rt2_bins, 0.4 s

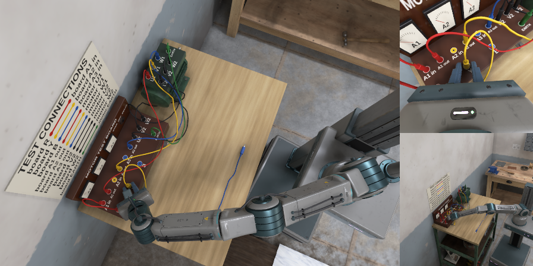R 461 -664 70, -33 -63 -70, -89 46 1, 23. Base. Camera 440 -411 1171, -25 -12 -96, -49 87 2

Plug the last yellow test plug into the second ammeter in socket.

0 130 131 133 128 128 128 201 128 128 128
